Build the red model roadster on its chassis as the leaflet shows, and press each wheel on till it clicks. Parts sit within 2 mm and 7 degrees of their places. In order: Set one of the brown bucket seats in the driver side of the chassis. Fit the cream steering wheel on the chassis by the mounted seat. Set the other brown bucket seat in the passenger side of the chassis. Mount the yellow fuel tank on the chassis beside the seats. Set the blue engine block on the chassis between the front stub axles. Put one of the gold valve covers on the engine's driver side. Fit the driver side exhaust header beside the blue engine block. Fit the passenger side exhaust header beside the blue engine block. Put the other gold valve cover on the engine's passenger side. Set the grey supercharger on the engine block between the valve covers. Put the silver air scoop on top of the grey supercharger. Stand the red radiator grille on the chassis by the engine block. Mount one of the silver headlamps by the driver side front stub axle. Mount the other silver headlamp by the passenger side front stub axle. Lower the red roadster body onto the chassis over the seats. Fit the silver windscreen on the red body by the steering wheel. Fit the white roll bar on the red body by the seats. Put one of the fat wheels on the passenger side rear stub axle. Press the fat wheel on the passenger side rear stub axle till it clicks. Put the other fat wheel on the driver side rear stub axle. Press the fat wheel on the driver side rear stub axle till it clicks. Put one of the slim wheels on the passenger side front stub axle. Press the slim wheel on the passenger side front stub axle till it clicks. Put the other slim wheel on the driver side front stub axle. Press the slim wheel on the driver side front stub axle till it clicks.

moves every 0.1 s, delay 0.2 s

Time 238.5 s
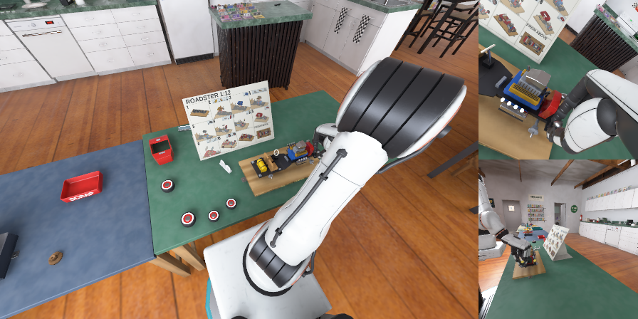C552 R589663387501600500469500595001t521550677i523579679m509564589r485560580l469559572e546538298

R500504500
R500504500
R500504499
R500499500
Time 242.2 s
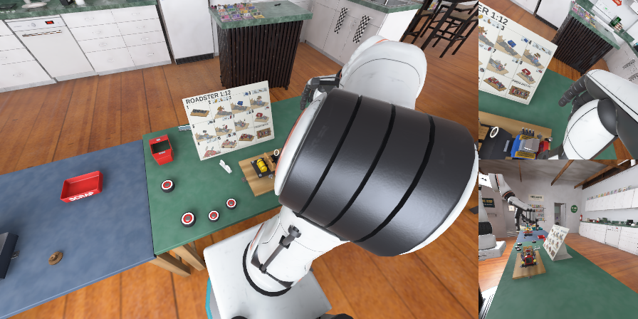C552 R559608390498600500494499600074t521501677i521632679m509562605r486557594l470555585e519531268

R446466505500510503500
R444470506500511503500
R442474506500512503500
R441478506500512503500
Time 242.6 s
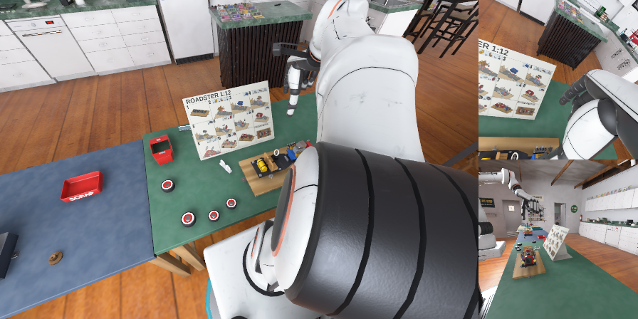C552 R536593393495600501510499599076t521500677i521633679m509562605r486557594l470555585e519533258

R439482506501512503500
R439488506501512503500
R438492506500512503500
R437497507500512502500
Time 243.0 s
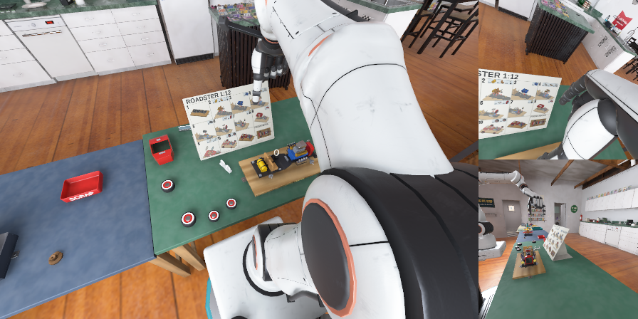C552 R509585395493600504529499596076t521500677i521633679m509562605r486557594l470555585e525533259

R438501507501511502500
R438507506501511503500
R438511505501512503500
R439516505500512503500
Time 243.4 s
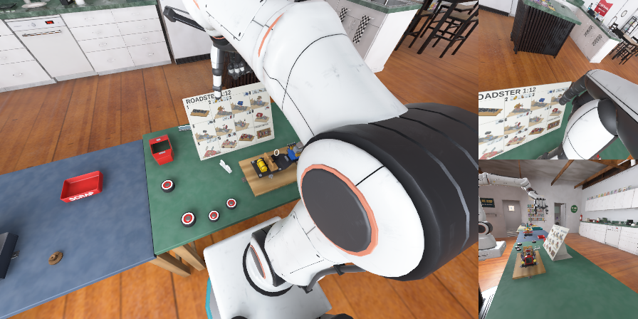C552 R481585398491599507546498589076t521500677i521633679m509562605r486557594l470555585e524531271

R440520506500512503500
R442525506501511503500
R444528505501511502500
R447532505501511502500
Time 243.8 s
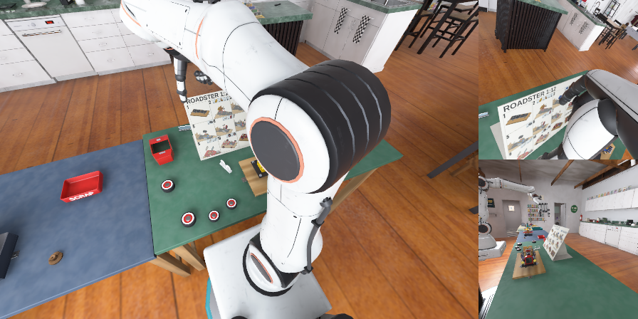C552 R455593401490599510562498578076t521500677i521633679m509562605r486557594l470555585e512533287

R449535505501510502500
R452539504501510502500
R455541504501510502500
R457544504501509502500
